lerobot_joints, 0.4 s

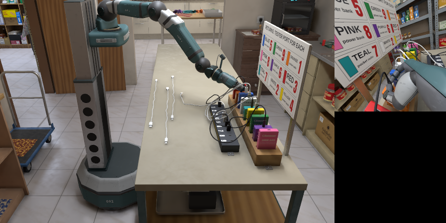R joints 32 81 57 -24 71, 774 -403 124, 85 14 -51, 16 -99 -1, 0, tips 18 36 106, 19 55 108, 7 45 63. Torso joints 800. Base. Camera 419 -1654 639, -2 89 -45, 100 1 -1
{"j1.pos": 32.0, "j2.pos": 81.3, "j3.pos": 56.8, "j4.pos": -23.6, "j5.pos": 70.6, "grip.pos": 0, "thumb_x.pos": 17.7, "thumb_y.pos": 35.8, "thumb_z.pos": 105.7, "index_x.pos": 18.6, "index_y.pos": 55.0, "index_z.pos": 108.0, "middle_x.pos": 6.8, "middle_y.pos": 44.9, "middle_z.pos": 62.9, "t1.pos": 800.4, "forward.pos": 0.0, "left.pos": 0.0, "turn_left.pos": 0.0}

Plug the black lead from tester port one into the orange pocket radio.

{"j1.pos": 32.0, "j2.pos": 82.7, "j3.pos": 56.0, "j4.pos": -25.1, "j5.pos": 72.8, "grip.pos": 0, "thumb_x.pos": 19.7, "thumb_y.pos": 49.8, "thumb_z.pos": 98.7, "index_x.pos": 21.6, "index_y.pos": 42.0, "index_z.pos": 100.0, "middle_x.pos": 6.8, "middle_y.pos": 45.1, "middle_z.pos": 63.5, "t1.pos": 800.1, "forward.pos": 0.0, "left.pos": 0.0, "turn_left.pos": 0.0}
